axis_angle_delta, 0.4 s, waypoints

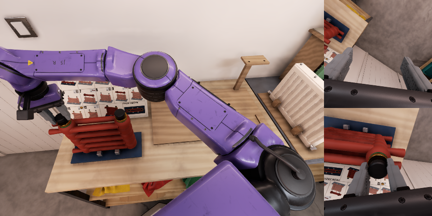R 549 91 272, 0 0 -100, 14 99 0, 35. L 468 372 460, 0 0 -100, 0 100 0, 94. Base. Head -33 52. Camera 113 -41 696, 52 -34 -78, -54 -84 0

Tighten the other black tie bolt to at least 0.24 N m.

right position: 0.0 0.0 0.1; rotation: 0.00 0.00 -1.00 35.6; gripper: 2.6
left position: 0.0 0.1 0.0
base: 0.0 0.0 0.0
head: 0.1 0.0
